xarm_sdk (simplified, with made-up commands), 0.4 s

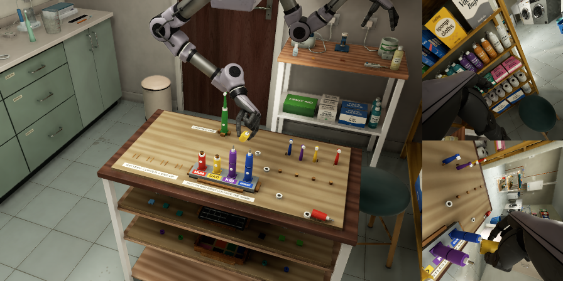R 131 -354 216, -7 -67 -74, 100 0 -9, 10, tips 14 30 124, 22 64 125, 5 45 63, -12 43 56, -28 40 51. L 520 279 461, 0 0 -100, -100 0 0, 96, tips 15 12 123, 26 -105 124, 5 -106 125, -16 -106 122, -40 -102 103. Base. Camera 389 -1403 953, -28 77 -58, 94 35 0
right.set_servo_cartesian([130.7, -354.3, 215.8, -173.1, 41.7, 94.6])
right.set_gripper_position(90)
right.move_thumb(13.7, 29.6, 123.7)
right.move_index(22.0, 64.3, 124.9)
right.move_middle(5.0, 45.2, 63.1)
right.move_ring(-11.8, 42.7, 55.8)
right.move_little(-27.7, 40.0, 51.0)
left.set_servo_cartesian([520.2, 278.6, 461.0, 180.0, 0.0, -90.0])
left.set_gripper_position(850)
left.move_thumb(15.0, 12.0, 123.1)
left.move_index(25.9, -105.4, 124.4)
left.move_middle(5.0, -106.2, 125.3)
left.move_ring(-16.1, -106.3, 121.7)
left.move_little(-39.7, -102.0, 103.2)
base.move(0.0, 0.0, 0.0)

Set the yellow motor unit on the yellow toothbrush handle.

right.set_servo_cartesian([69.6, -367.8, 219.3, -186.5, 57.2, 86.2])
right.set_gripper_position(0)
right.move_thumb(18.9, 53.1, 115.4)
right.move_index(20.0, 42.3, 115.7)
right.move_middle(5.0, 44.4, 63.8)
right.move_ring(-11.6, 42.7, 55.7)
right.move_little(-27.5, 40.1, 50.9)
left.set_servo_cartesian([520.1, 278.4, 460.9, 180.0, 0.0, -90.0])
base.move(-0.1, 0.1, 0.0)
